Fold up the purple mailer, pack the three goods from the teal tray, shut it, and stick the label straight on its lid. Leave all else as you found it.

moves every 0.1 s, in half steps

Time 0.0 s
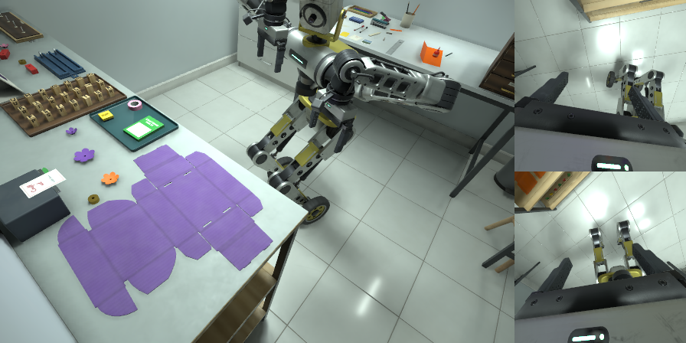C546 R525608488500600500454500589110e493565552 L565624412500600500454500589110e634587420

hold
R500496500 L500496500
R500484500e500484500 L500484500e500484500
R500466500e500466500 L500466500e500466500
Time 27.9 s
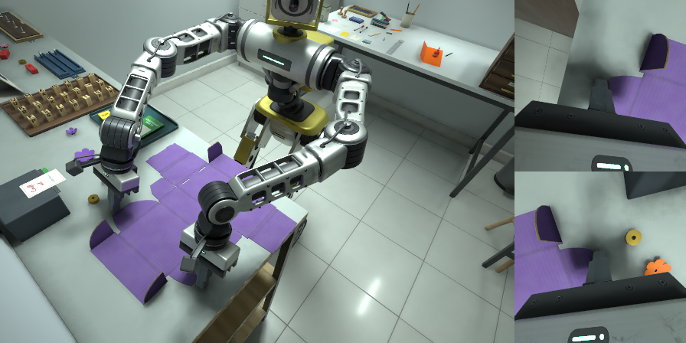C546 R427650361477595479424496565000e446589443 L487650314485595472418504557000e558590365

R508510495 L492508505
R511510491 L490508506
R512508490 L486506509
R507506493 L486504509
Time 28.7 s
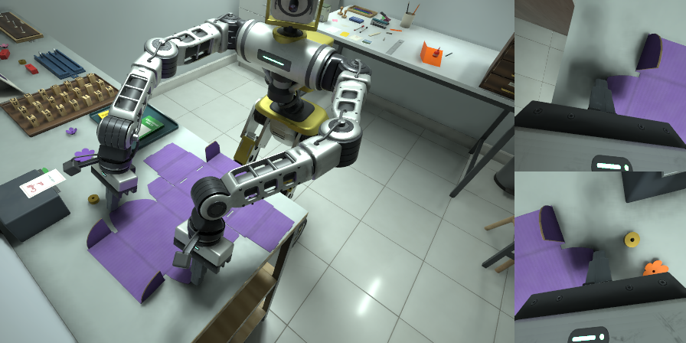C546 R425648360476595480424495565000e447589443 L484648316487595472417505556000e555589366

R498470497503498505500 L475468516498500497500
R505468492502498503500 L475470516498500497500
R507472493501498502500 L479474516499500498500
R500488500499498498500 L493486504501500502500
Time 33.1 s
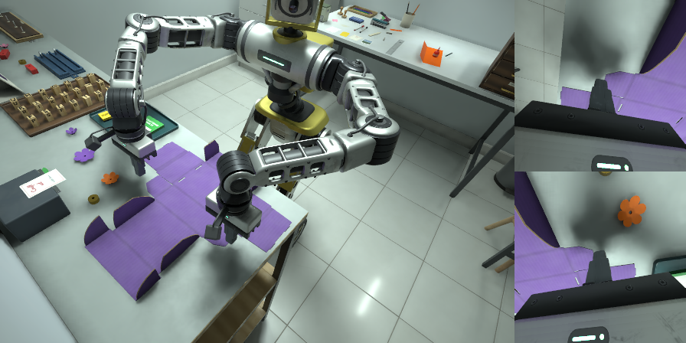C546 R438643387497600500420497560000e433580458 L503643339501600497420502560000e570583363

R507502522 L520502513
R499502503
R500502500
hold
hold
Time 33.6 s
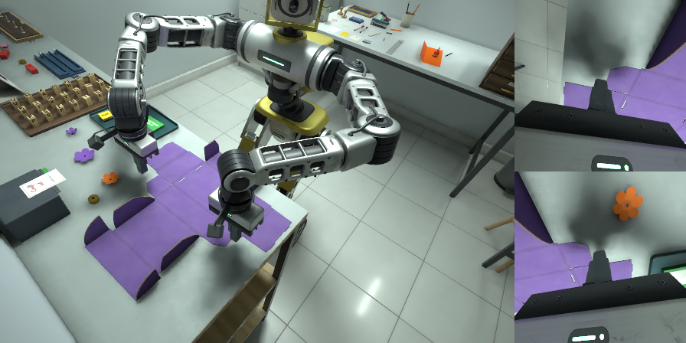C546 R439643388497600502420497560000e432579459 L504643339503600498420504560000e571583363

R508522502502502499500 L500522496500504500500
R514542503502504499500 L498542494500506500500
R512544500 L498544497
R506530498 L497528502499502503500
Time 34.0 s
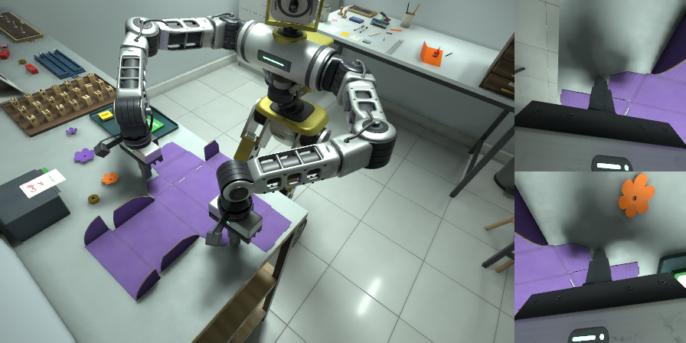C546 R441650389498600503421496562000e432582458 L504650339503600498421504562000e570586363

R507514496 L494514506
R508510495 L493510507
R511510491 L489508509502500499500
R512508490 L488508510
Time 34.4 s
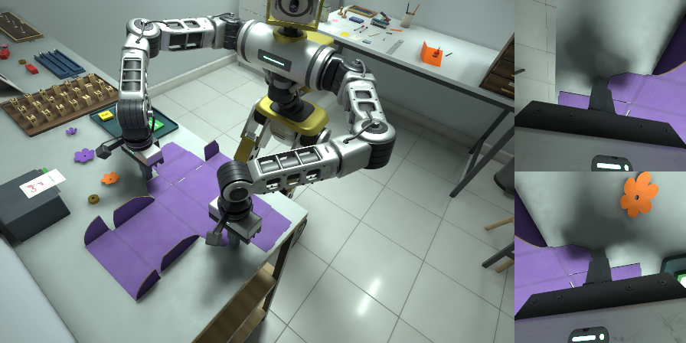C546 R441650389497600503422496562000e433583457 L503651339502600497422504562000e570587363

R511506491 L491504508
R506502494 L493500507
R504496495499498498500 L493494507
R503488493 L493486507501498502500
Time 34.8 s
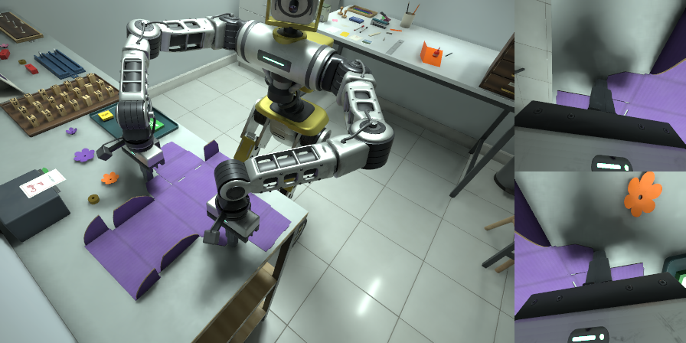C546 R441650388497600503421495562000e433583456 L502651340503600497422504562000e569586363

R505476492501496502500 L490474511499498498500
R508470490502496503500 L489468512497498495500
R511468488502498503500 L485468514498498497500
R511472488501498502500 L486474511499498498500
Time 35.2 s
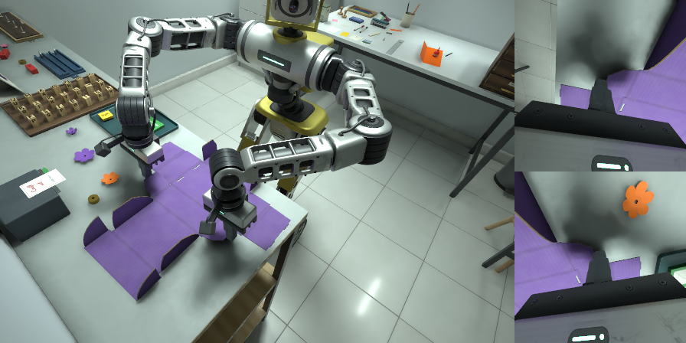C546 R442645386494600505421492561000e435580454 L501645341507600495421508560000e567583363

R501488497499498498500 L497488502502500503500
R486508509496498493500 L509508492504500507500
R481530515494500490500 L518530487506500510500
R484542512491500489500 L516544488509500511500
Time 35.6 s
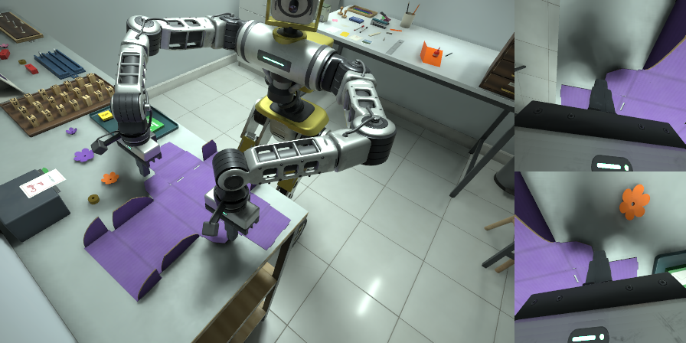C546 R440645387496600504420495560000e433581457 L502645341504600497420505560000e570585363

R494536506 L508536495
R502520499 L498520501502500503500
R510506494498500497500 L490506506502500503500
R514502489495500492500 L488500510505500508500
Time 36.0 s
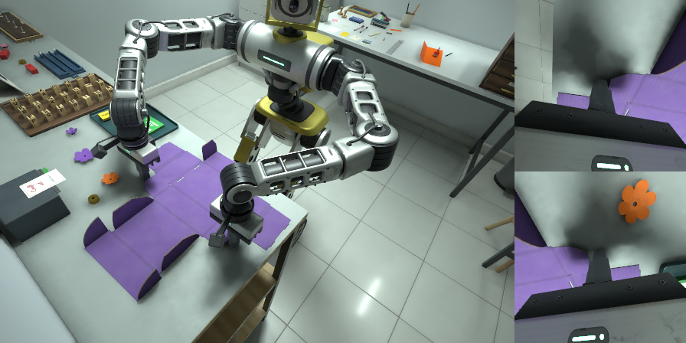C546 R439650388500600500420500560000e431584459 L503651340499600501420499560000e571587363

R514494489485500481500 L488492510515500519500
R511484491477500472500 L491482508523500528500
R512476493475500468500 L489476509525500532500
R515474490475498468500 L486476511524500530500
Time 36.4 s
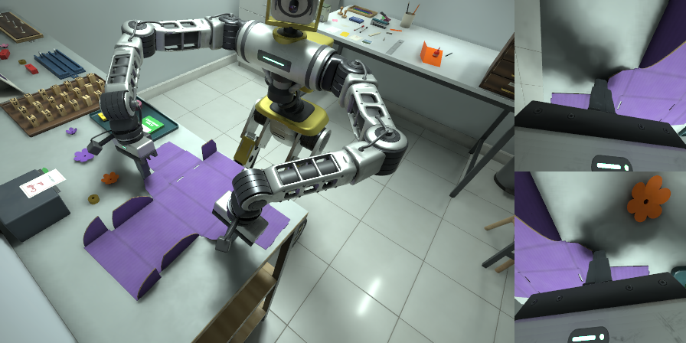C546 R442648386518597487422522559000e427587465 L501648342481597514422477559000e578590362

R519478485476498470500 L481478515524500530500
R523482483479500471500 L477482517523500528500
R525486480483500477500 L474486519517500523500
R527488478489500486500 L473488522511500514500e497502499
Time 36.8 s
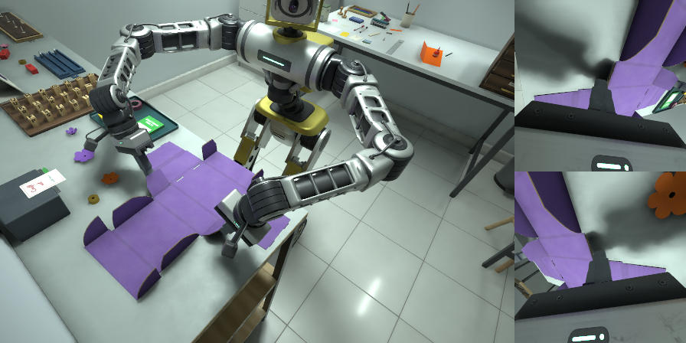C546 R445644384536590474428544554000e424591470 L497644344464589527429455554000e581594362

R530490476495500492500 L470490524
R533494474e511492476 L467492526502500503500
R535500473500500500500 L463500528
R537506472 L465508527500500500500
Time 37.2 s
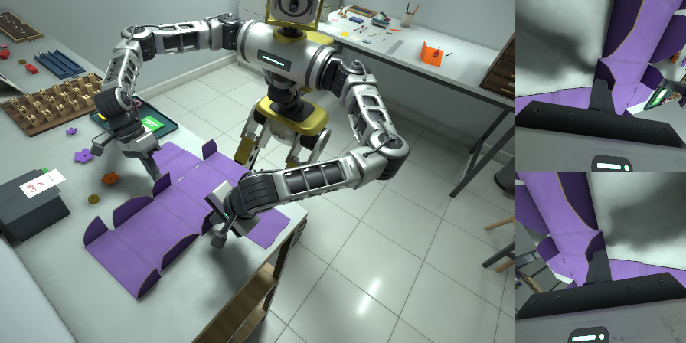C546 R453642378540587470431550552000e426591466 L489642350459586530431449552000e578593362

R533516474 L467516526
R532522475 L468520525
R526522481 L473522522
R521520484 L479520516
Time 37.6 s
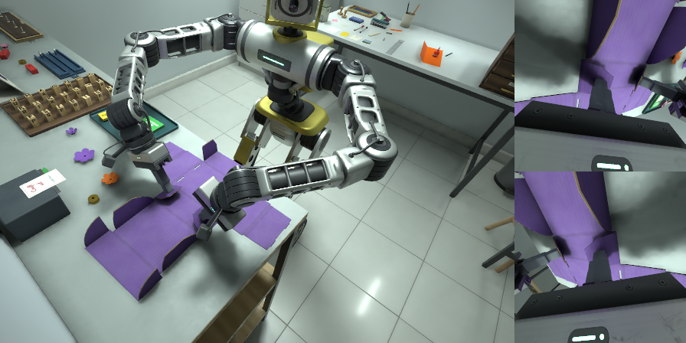C546 R460646373540587470431550552000e430592460 L483646355460586530431450552000e573595362

R514518489 L484518512
R511516491 L489514509
R506508494 L495508503
R505506497500500500500 L497504502
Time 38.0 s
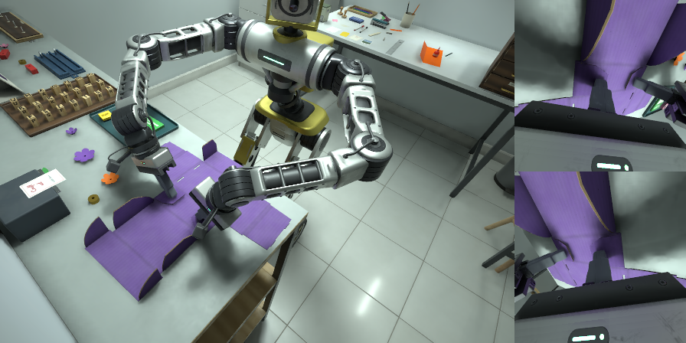C546 R462648371540587470431549552000e431594459 L481648357460587530431450552000e571596363

R497492502502500503500 L505492497497500495500
R486478511505500508500 L516478488494500490500
R468462525511500514500 L532464475489500486500
R455458533513500518500 L544460465487500482500
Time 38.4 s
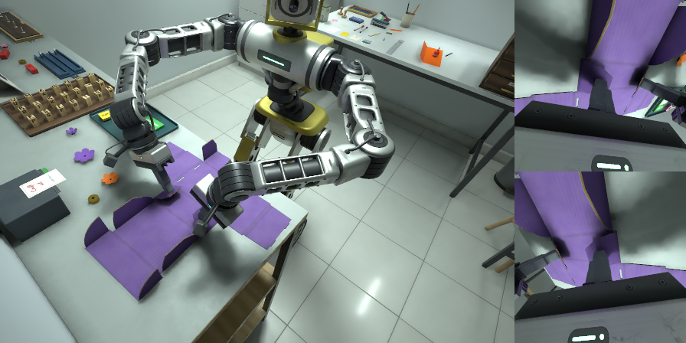C546 R458644374534590474428543554000e431589459 L484644354466590526428457554000e572592362

R447472540516500521500 L553470460484500479500
R443488548519500523500 L560488457481500477500
R452500563518500522500 L573502470483500477500
R463506580515500519500e474474549 L587506485487500482500e556484498
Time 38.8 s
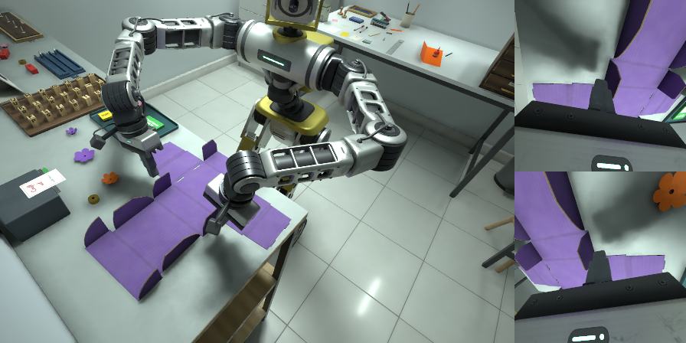C546 R447640384519597486422524558000e428583463 L497640347481597514423476558000e576586362

R469508590512500516500e471476559 L595508492488500484500e568484502
R471508589512500516500 L595508492488500484500
R470508587512500516500 L593510493489500483500
R471508589512500516500 L594510495489500483500
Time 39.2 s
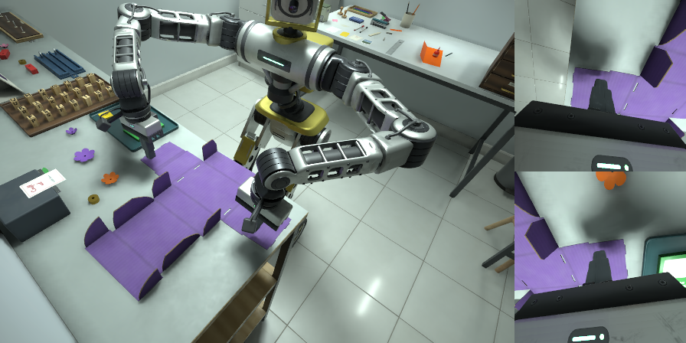C546 R441642403507600494420509560000e422579476 L517642345492600506420490560000e591584363

R471508589514500515500 L594508495488500484500
R472508584514500515500 L587506495488500484500
R483504551 L554506496
R493502519
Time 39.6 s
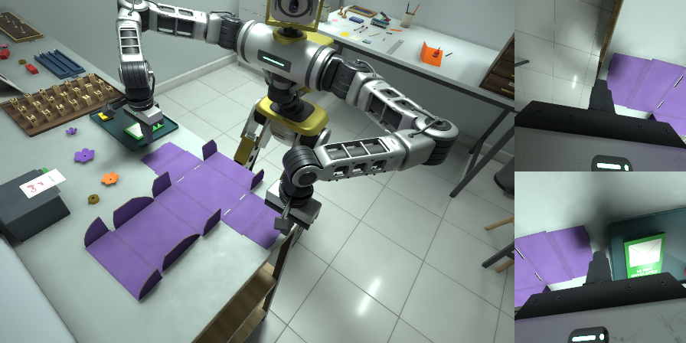C546 R435643419497600502420497560000e419577487 L534643345502600498420503560000e602584366

hold
hold
R502500499
hold
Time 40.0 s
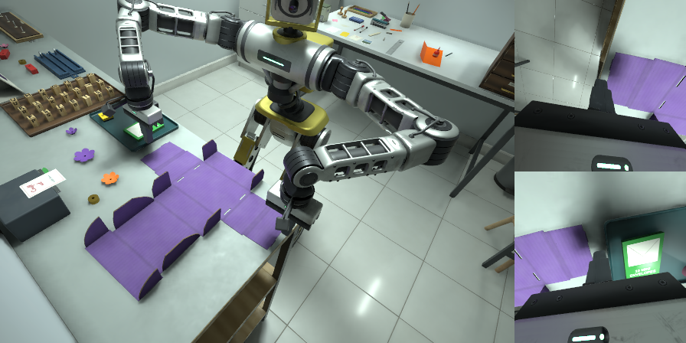C546 R435643419498600502420497560000e419577487 L534644345502600498420503560000e602584366

R502504499 L500502500499500498500
R504522500501500502500 L503520501
R507538500 L504538500
R509540499 L504540500500502500500
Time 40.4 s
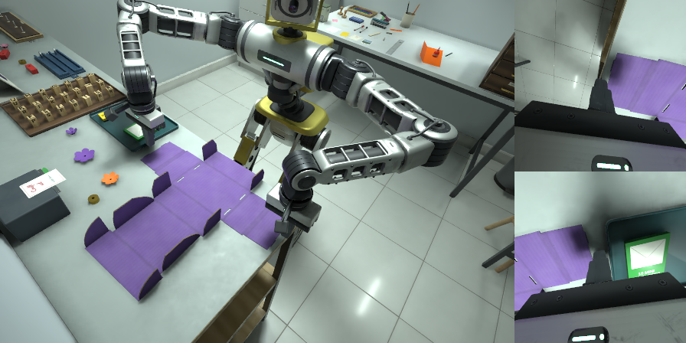C546 R436647419497600503420496560000e419579486 L535648345503600498420504560000e602586366

R506528498e502502492 L499528503
R507516496e502500492 L494514506
R507508493 L492506505
R511508491 L490506506
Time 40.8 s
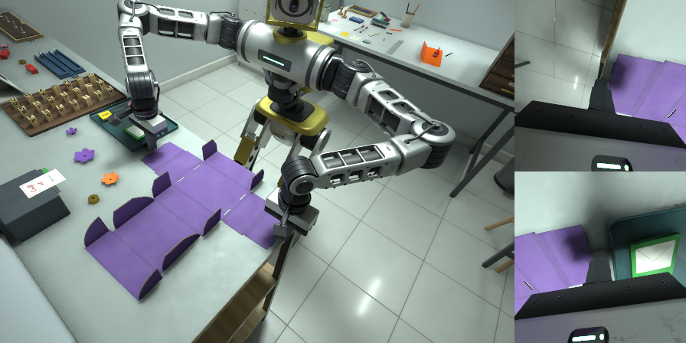C546 R437650419496600503420495560000e419579485 L534651345503600497421504561000e602587366

R512506490 L490504506
R509504492 L492502505
R507498496 L493498504
R505492497 L495490503
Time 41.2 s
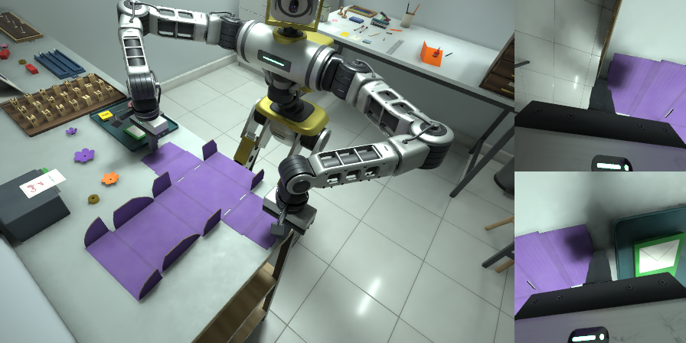C546 R438650418496600503420495560000e420579484 L533651346503600497421504561000e601587365

R505482497 L495480503
R507472493500500500500 L493470507500500500500
R511466491 L489466509499500498500
R516464488500500500500 L484466512e487478499
